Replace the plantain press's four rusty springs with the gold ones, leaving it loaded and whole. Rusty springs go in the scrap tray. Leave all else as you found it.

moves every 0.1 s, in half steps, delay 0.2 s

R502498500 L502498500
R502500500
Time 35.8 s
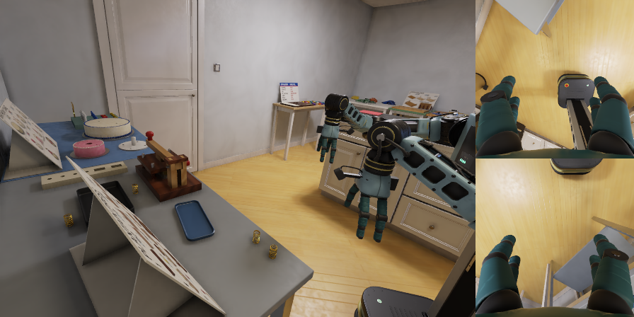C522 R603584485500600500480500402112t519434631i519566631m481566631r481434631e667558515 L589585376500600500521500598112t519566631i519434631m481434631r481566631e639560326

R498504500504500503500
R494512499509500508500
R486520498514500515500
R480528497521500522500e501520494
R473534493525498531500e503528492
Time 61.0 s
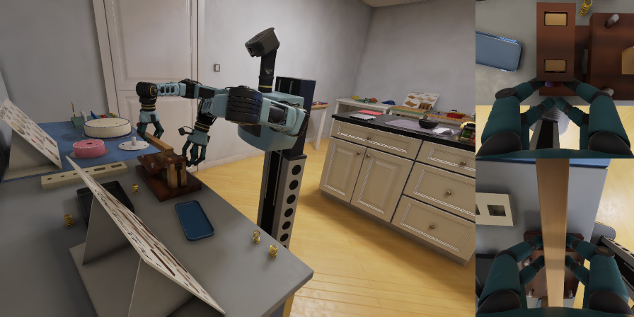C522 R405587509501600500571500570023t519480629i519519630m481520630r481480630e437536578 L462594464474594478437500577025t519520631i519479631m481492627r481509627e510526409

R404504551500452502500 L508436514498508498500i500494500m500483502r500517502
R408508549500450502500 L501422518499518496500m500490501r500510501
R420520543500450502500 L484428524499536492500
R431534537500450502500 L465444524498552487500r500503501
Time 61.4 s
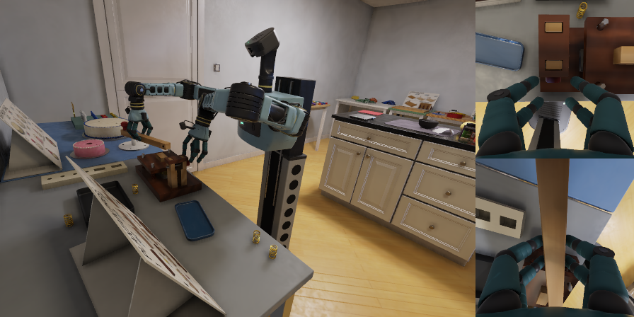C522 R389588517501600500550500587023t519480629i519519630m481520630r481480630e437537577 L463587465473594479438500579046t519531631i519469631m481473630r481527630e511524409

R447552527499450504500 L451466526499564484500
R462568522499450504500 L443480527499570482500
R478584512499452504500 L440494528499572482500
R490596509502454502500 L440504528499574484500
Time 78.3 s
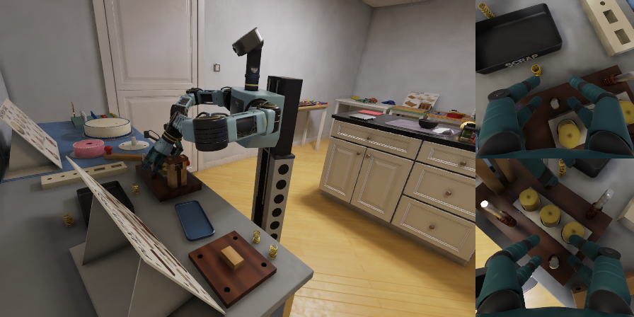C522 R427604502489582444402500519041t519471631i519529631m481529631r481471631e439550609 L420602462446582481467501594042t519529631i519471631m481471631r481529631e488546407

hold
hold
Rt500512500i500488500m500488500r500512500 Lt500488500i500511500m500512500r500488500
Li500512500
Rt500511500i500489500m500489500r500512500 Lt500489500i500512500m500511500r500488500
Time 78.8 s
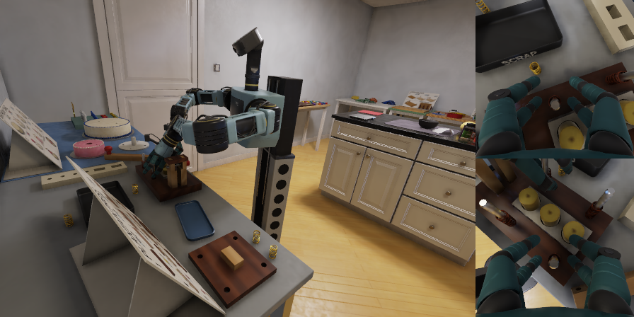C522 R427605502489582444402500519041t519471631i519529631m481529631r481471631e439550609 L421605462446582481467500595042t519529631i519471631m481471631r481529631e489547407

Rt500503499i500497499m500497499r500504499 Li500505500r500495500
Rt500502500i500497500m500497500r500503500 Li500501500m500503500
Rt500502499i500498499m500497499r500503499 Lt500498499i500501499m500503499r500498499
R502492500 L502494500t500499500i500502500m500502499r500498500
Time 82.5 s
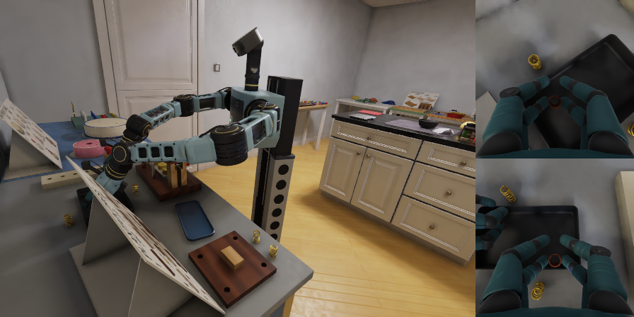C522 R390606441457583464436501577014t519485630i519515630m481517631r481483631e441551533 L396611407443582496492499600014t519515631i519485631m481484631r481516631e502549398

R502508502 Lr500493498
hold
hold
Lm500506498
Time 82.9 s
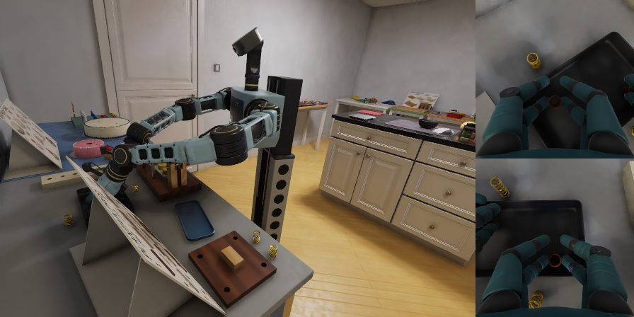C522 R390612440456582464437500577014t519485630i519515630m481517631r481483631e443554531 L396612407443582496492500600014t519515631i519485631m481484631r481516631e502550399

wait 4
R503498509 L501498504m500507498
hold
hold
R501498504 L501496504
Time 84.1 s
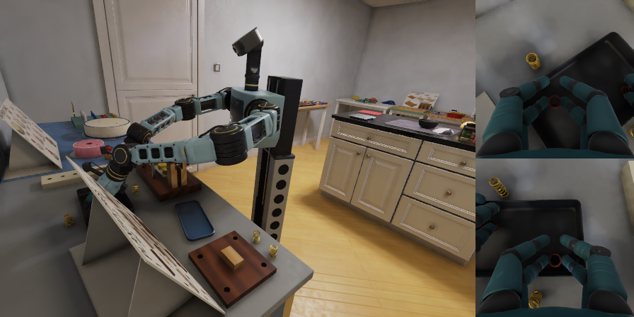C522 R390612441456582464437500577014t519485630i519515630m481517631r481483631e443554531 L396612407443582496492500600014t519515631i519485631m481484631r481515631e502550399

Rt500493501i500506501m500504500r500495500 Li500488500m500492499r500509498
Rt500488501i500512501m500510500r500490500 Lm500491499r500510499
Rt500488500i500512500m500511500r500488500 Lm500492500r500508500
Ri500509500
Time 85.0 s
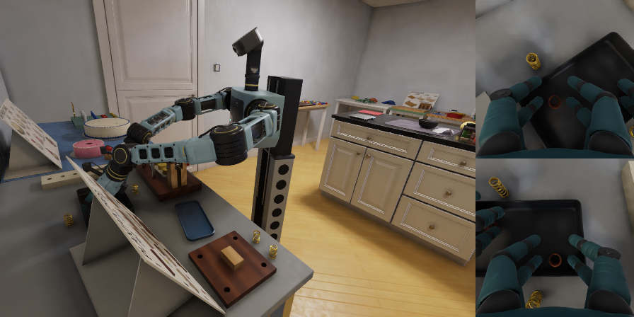C522 R390612441456582464437500577041t519471631i519529631m481529631r481471631e443554531 L396612407443582496492500600038t519527631i519473631m481473631r481527631e502550399

R503450517500504498500 L508444512
R502438537503508494500 L519424530500498500500
R500442569504514489500 L534416552500496500500
R501456600507520483500 L548416575500494500500
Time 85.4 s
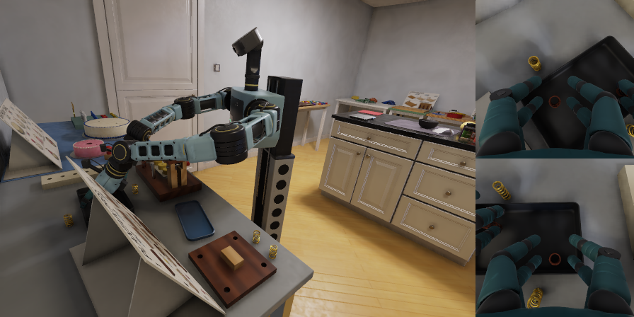C522 R390608441456582464437500578041t519471631i519529631m481529631r481471631e442552532 L396608407443582496492500600038t519527631i519473631m481473631r481527631e503548398

R499474624508524477500 L559424591500490500500
R499484634511526473500 L564430602500490500500
R499486638511526471500 L567436607500490500500
R501488638511528471500 L569440607500490498500
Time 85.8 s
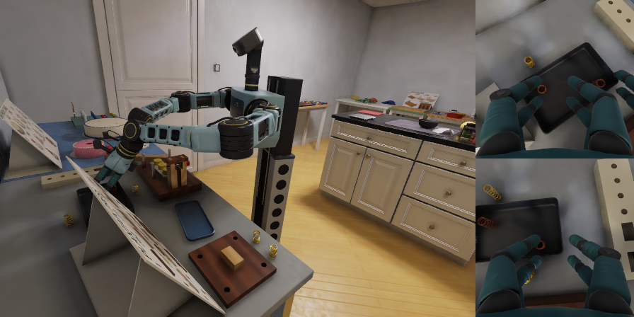C522 R390601457460587472447503584041t519471631i519529631m481529631r481471631e432547549 L404594419443582493488500599038t519527631i519473631m481473631r481527631e508543396

R500488640511528471500 L571442608500488498500e489468506
R500490640511528471500 L571446609500488498500
R498490640511528471500 L571452609500488498500
R498490640513528472500 L570464611500490498500
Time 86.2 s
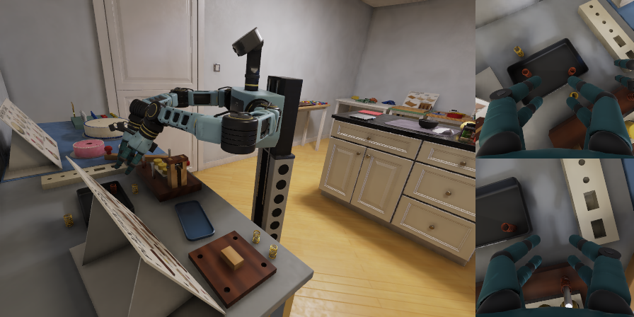C522 R390599477469593480459505591041t519471631i519529631m481529631r481471631e429545561 L414585434443582490483500599038t519527631i519473631m481473631r481527631e508540396

R499490638513528472500 L572480610500490498500
R499488638511528471500 L572496612500490498500
R499490638511528473500 L572514612500490498500
R499490638511528473500 L572528612500488500500
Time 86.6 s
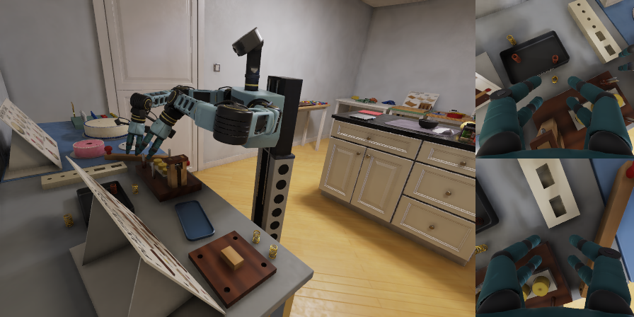C522 R389597502482598491476505597041t519471631i519529631m481529631r481471631e429544580 L426578454444582486476500597038t519527631i519473631m481473631r481527631e500535400

R499492622510524475500 L571538609500490500500
R502492598508520479500 L568546603500490500500
R501494563506512487500 L555556582500492498500e427514569
R502496535 L539566555e448522552
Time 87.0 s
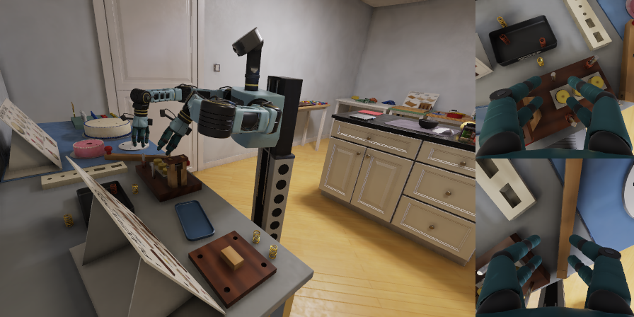C522 R389596521494600497490502599041t519471631i519529631m481529631r481471631e430544589 L436582470444581483471500596038t519527631i519473631m481473631r481527631e491534406

R502498513503502496500 L523576530
L512584510
L506578503
L504562501
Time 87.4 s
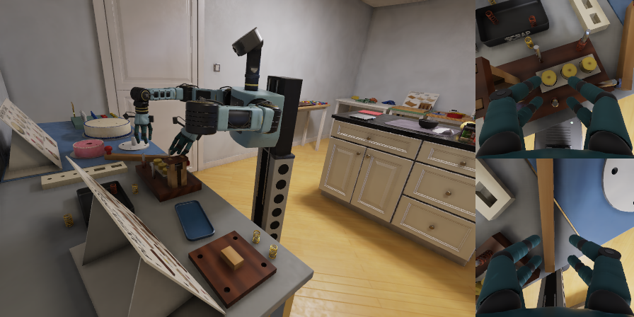C522 R389596529500600499495501600041t519471631i519529631m481529631r481471631e432544594 L443592481446582481467500594038t519527631i519473631m481473631r481527631e480537416

L504542501
hold
hold
hold
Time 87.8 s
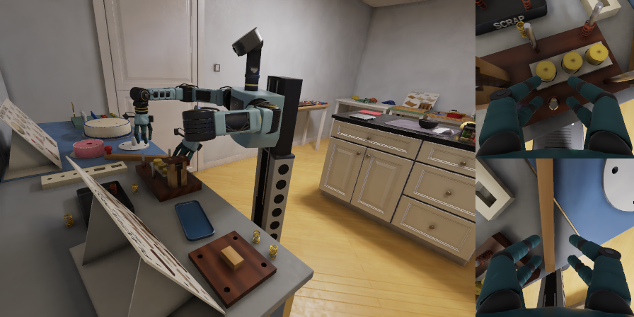C522 R389596529500600500495500600041t519471631i519529631m481529631r481471631e432544593 L444603481446582481467500594038t519527631i519473631m481473631r481527631e479543417

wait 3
L502500498
R503500496
L503500496
hold
hold
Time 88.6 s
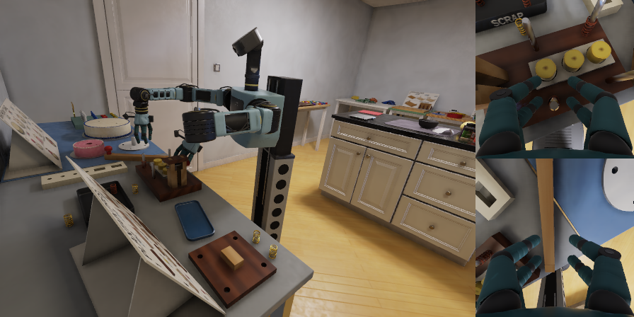C522 R389596529500600500495500600041t519471631i519529631m481529631r481471631e432544593 L444604481446582481467500595038t519527631i519473631m481473631r481527631e479544417

hold
Lt500494500i500506500m500506500r500494500
Lt500495500i500504500m500504500r500496500
Lt500498499m500503499r500497499
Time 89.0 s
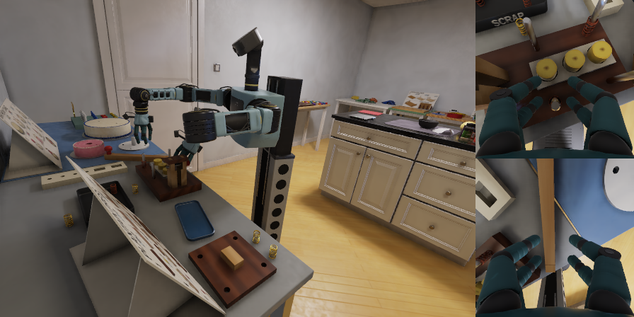C522 R389596529500600500495500600041t519471631i519529631m481529631r481471631e431544593 L444604481446582481467500595038t519527631i519473631m481473631r481527631e479544417

Lt500495500i500504500m500505500r500495500
Lt500495500i500505500m500505500r500495500
hold
Lt500496500i500505500m500505500r500495500
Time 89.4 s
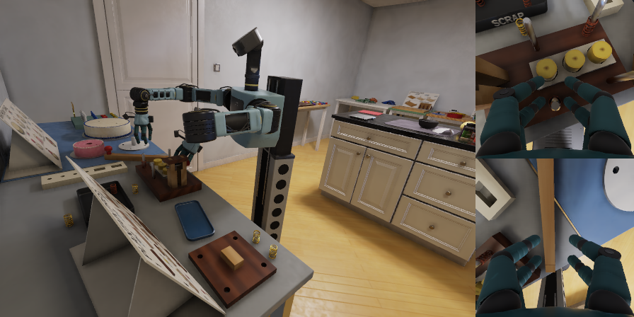C522 R389596529500600500495500600041t519471631i519529631m481529631r481471631e431544593 L444604481446582481467500595026t519521631i519478631m481478631r481521631e479544417

Lt500499500i500501500m500502500r500499500
Lt500498499i500502499m500503499r500498499
Lt500499500i500502500m500502500r500498500
L502498500t500498500
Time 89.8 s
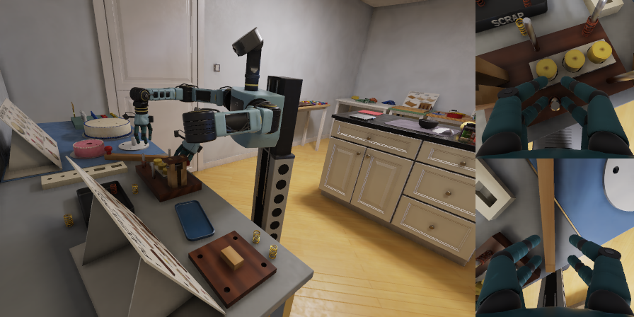C522 R389596529500600500495500600041t519471631i519529631m481529631r481471631e431544593 L444604481446582481467500595018t519516631i519482631m481483631r481517631e479544417

L502488500t500499500m500502500r500498500
L502476500m500502499
L502452500t500501500m500501500r500498500
L502432500m500502500
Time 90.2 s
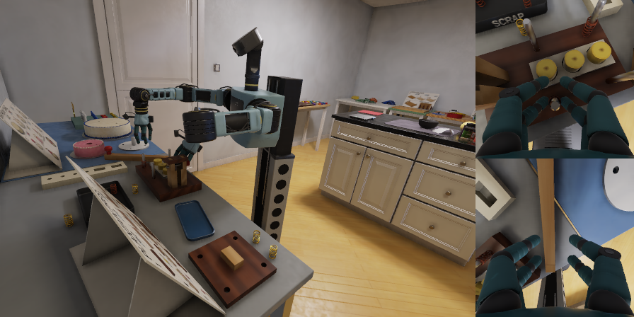C522 R389596529500600500495500600041t519471631i519529631m481529631r481471631e431544593 L444603481446582481467500595014t519515631i519484631m481484631r481517631e479543417

L502418500
L502416500r500497499
L502428498
L502448498
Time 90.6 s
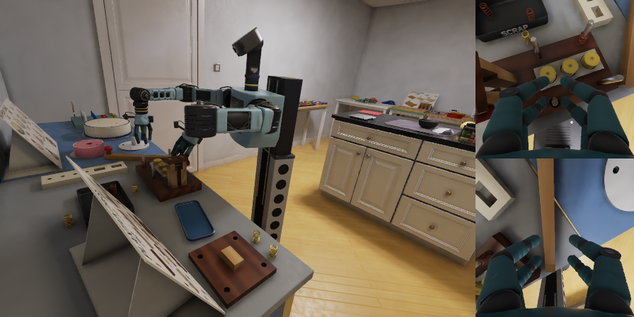C522 R389596529500600500495500600041t519471631i519529631m481529631r481471631e431544593 L444591481446582482468500595015t519516631i519484631m481484632r481517632e481537416

L502470500m500503499
L502486500
R502498500 Lr500497499
hold
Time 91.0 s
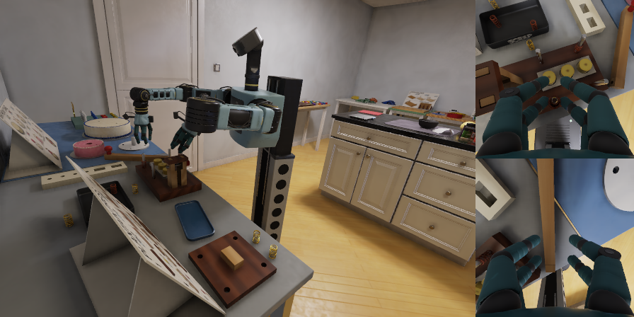C522 R389596529500600500495500600041t519471631i519529631m481529631r481471631e431544593 L444585481446582482468500595015t519516631i519484631m481484632r481516631e481535415

hold
L490498486m500504498r500496499
L474500471
L453500445
L432500423m500504499
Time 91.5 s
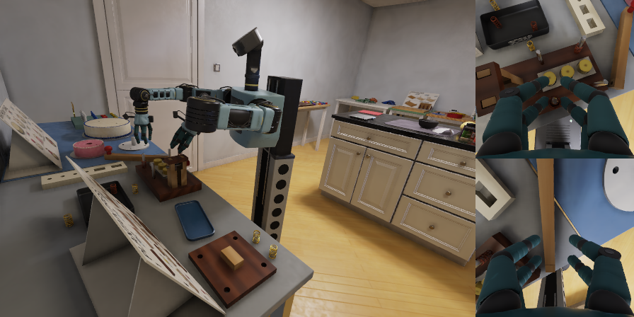C522 R389596529500600500495500600041t519471631i519529631m481529631r481471631e432544593 L443584480446582481468500595015t519516631i519484631m481484631r481516631e481534415

L419500407
L412500400e552504454
L412500398r500495499
L412500398
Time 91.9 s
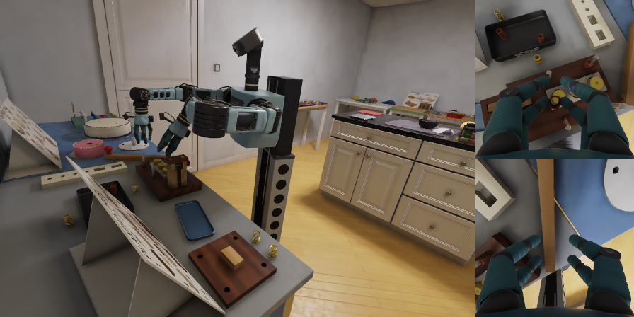C522 R389596529500600500495500600041t519471631i519529631m481529631r481471631e432544593 L432585468446582482467500595015t519516631i519484631m481484631r481516631e488536408

L412504398
L414510398m500505499
L420524399
L426536400
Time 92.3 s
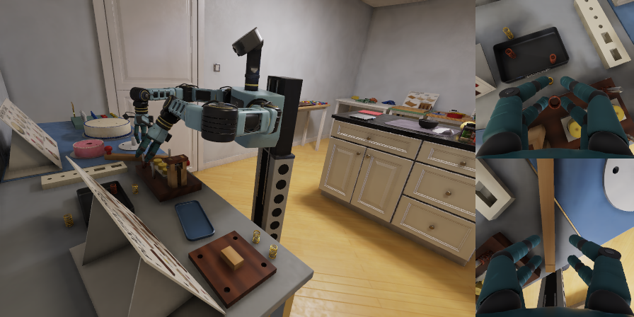C522 R389596529500600500495500600041t519471631i519529631m481529631r481471631e432544593 L417585451447582482467500595015t519516631i519484631m481484631r481516632e495537403

L434550401r500495498
L439562404
L448572414
L460580428
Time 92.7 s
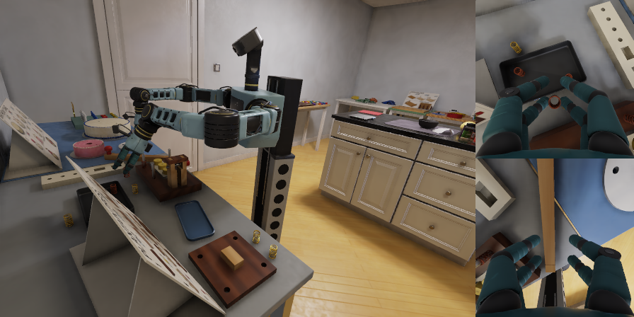C522 R389596529500600500495500600041t519471631i519529631m481529631r481471631e432544593 L404591435447583482467500595015t519516631i519484631m481484632r481516631e497540401

L476584453m500506498
L488582476r500495498e488526508
L495564491e493522507
L500542500e491512507
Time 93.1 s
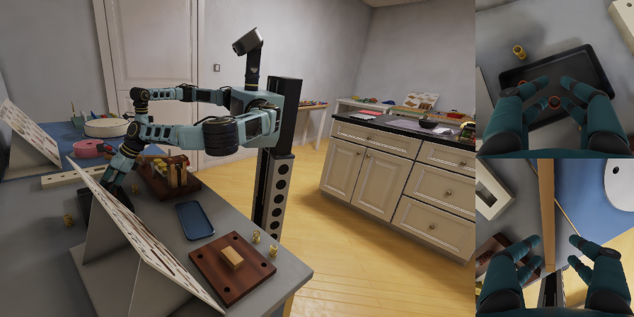C522 R389596529500600500495500600041t519471631i519529631m481529631r481471631e432544593 L397606423446582482467500595015t519516631i519484631m481484631r481516631e496547402

Re497492495 L502520502e493510505
L504510503
hold
Lm500506497r500494498
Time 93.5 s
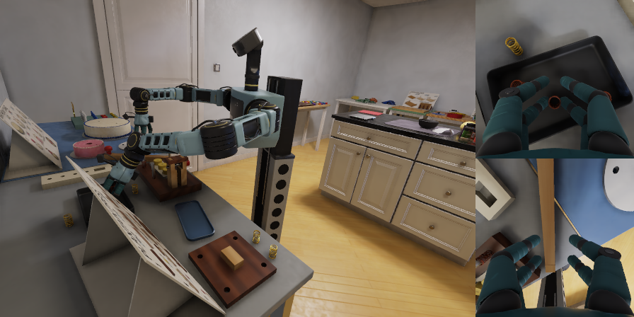C522 R389596529500600500495500600041t519471631i519529631m481529631r481471631e432544593 L397612423446582481467500595015t519516631i519484631m481484631r481516631e495548403

hold
hold
Lm500506498
Lt500508500i500492500m500498499r500503499
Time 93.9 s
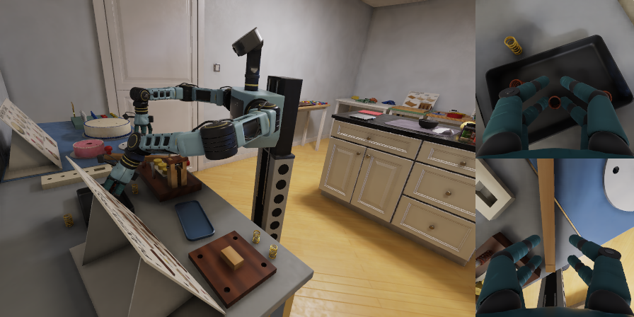C522 R389596529500600500495500600041t519471631i519529631m481529631r481471631e432543593 L397612423446582481467500595015t519516631i519484631m481484631r481516631e495548403

Lt500511500i500489500m500492499r500508499
Lt500510500i500490500m500490499r500510499
Lm500491500r500509500
Lm500494501
hold
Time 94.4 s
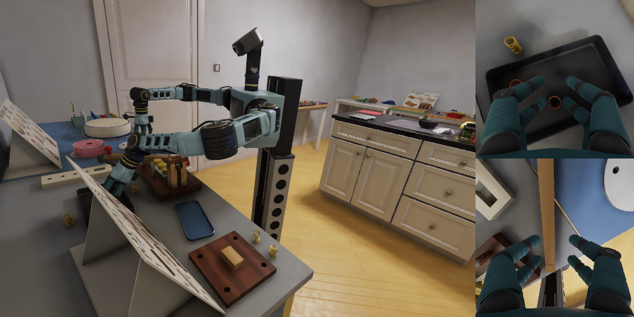C522 R389596529500600500495500600041t519471631i519529631m481529631r481471631e432543593 L397612423446582481467500595033t519525631i519476631m481479630r481522630e495548403

L502494500r500501501
L502476502
L503454507
L505436527500502500500
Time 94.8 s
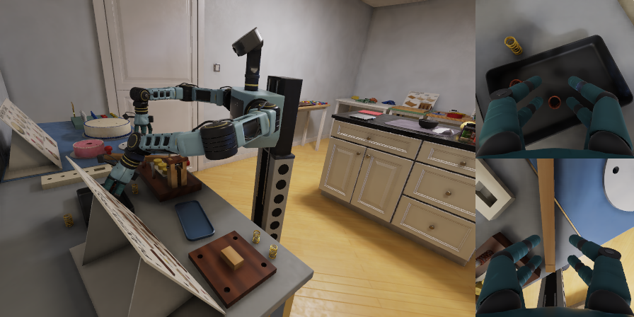C522 R389596529500600500495500600041t519471631i519529631m481529631r481471631e432543593 L397612423446582481467500595038t519527631i519473631m481473631r481527631e495548403

L507430554500504500500
L507438588500506500500
L509452615500508500500
L510460630500510500500
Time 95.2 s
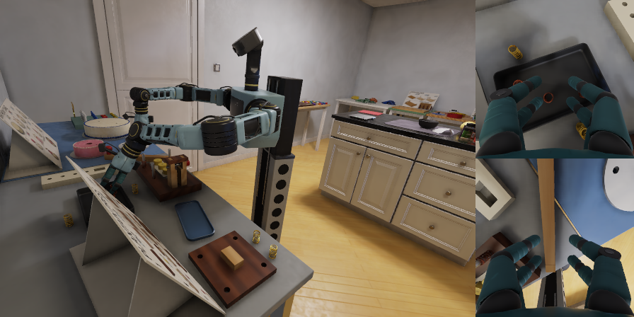C522 R389596529500600500495500600041t519471631i519529631m481529631r481471631e432543593 L398601430445582482469500595038t519527631i519473631m481473631r481527631e494544403

L511464636500512500500
L511464636500512500500e447482548
L511466636500512500500e446478554
L511466636500512500500
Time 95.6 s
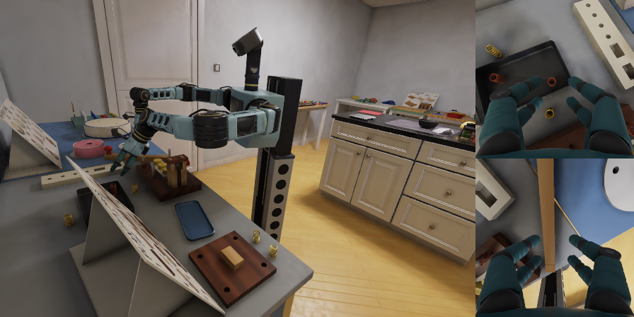C522 R389596529500600500495500600041t519471631i519529631m481529631r481471631e432543593 L399595449445582485474500597038t519527631i519473631m481473631r481527631e489543407

L512468634500510500500
L511472628500510500500
L511484615500510500500
L510512585
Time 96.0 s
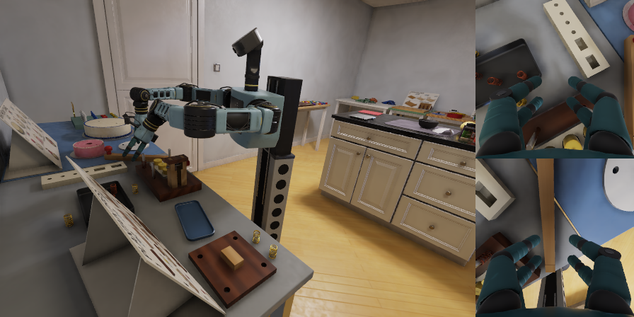C522 R389596529500600500495500600041t519471631i519529631m481529631r481471631e432543593 L400590471444582488480500598038t519527631i519473631m481473631r481527631e480539416

L507542554
L506568525
L505578509502502500500
L504570501
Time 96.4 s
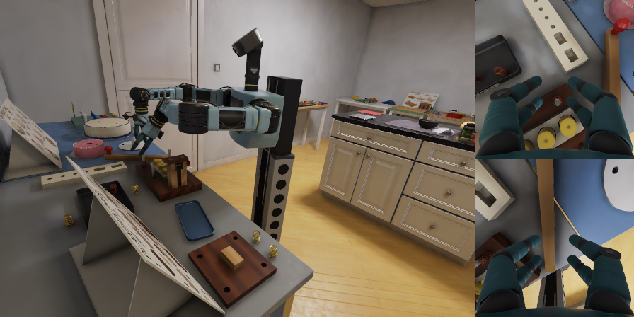C522 R389596529500600500495500600041t519471631i519529631m481529631r481471631e432543593 L401593485444582490483501599038t519527631i519473631m481473631r481527631e473540426

L502552498
L502528498
hold
hold
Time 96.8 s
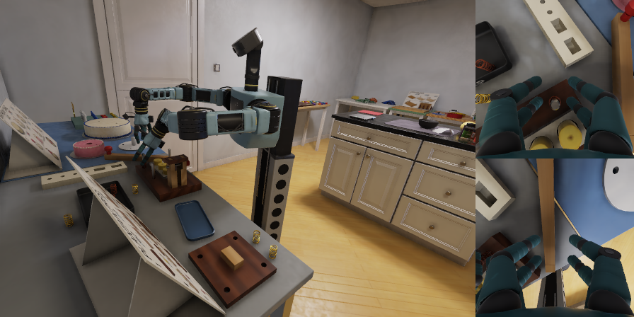C522 R389596529500600500495500600041t519471631i519529631m481529631r481471631e432543593 L401604486444582491484500599038t519527631i519473631m481473631r481527631e473545427

hold
Lt500499500i500501500m500501500r500498500
L502500500t500488500i500512500m500511500r500488500
hold
Lt500499499i500503499m500503499r500497499
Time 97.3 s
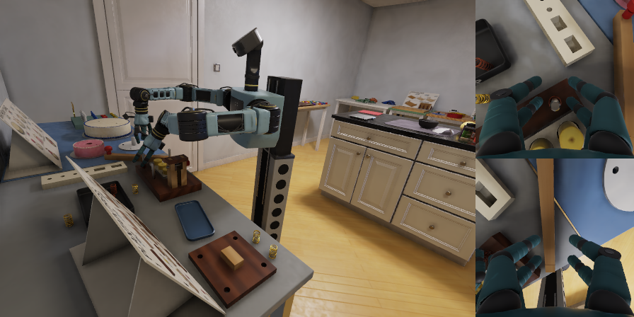C522 R389596529500600500495500600041t519471631i519529631m481529631r481471631e432543593 L401605486443582491484500599037t519526631i519474631m481473631r481526631e473546427

Lt500499499i500503499m500503499r500496499
Lt500498500i500503499m500502500r500497499
hold
hold
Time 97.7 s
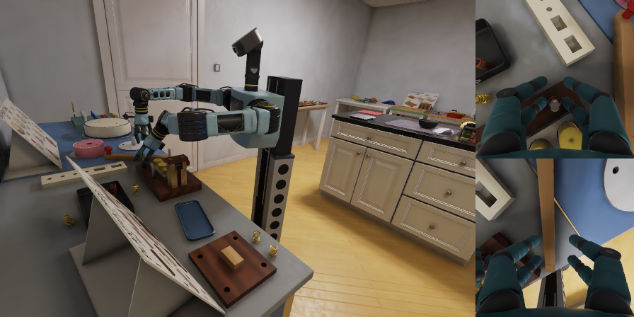C522 R389596529500600500495500600041t519471631i519529631m481529631r481471631e432543593 L401605486443582491484500599021t519519630i519482630m481481630r481518631e473546427

Li500501500
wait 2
L502492498
L502482498
L502460498
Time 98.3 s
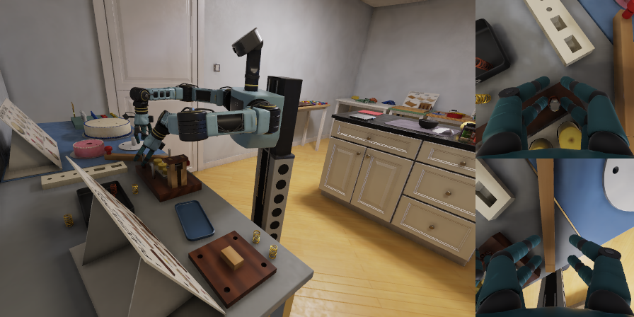C522 R389596529500600500495500600041t519471631i519529631m481529631r481471631e432543593 L401605486443582491484500599015t519516631i519485630m481482631r481516631e473546427

L502438498
L502422498
L502414498
L504422501
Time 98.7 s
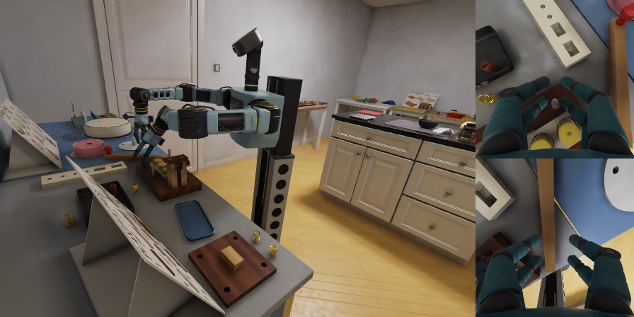C522 R389596529500600500495500600041t519471631i519529631m481529631r481471631e432543593 L401598486443582491484500599015t519516631i519485630m481482631r481516631e473544426

L502438500
L502460500
hold
hold
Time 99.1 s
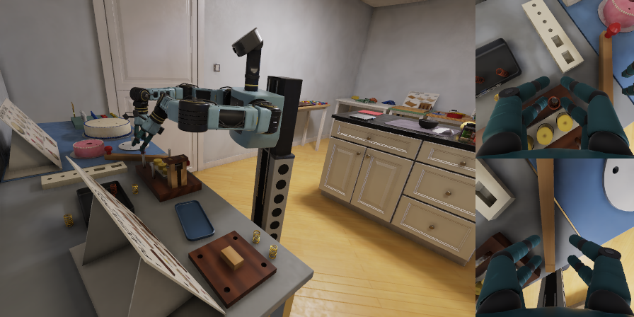C522 R389596529500600500495500600041t519471631i519529631m481529631r481471631e432543593 L401586486443582491484500599015t519516631i519485630m481482631r481516631e473538426

hold
hold
L497500483500498500500
L490500466
L477502433500494500500
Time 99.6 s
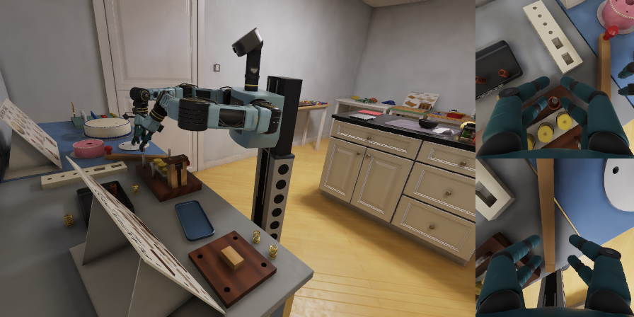C522 R389596529500600500495500600041t519471631i519529631m481529631r481471631e432543593 L401585486443582491484500599015t519516631i519485630m481482631r481516631e473537426

L465504407500492502500
L456508387500490502500
L454512378500490502500
L454518376500490500500
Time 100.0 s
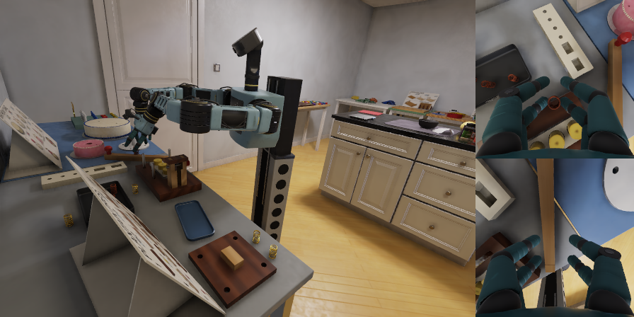C522 R389596529500600500495500600041t519471631i519529631m481529631r481471631e432543593 L397585475444582489481500598015t519516631i519485630m481482631r481516631e476538422

L456524379500490500500
L455532383500490500500
L457540385500490502500
L457546385500488502500
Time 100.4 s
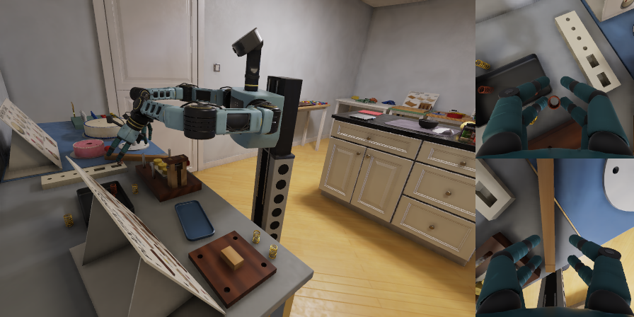C522 R389596529500600500495500600041t519471631i519529631m481529631r481471631e432543593 L389588455445582486476500597015t519516631i519485630m481482631r481516631e480540416

L458552387500488502500
L464558403498490502500
L471566420498492502500
L482572450
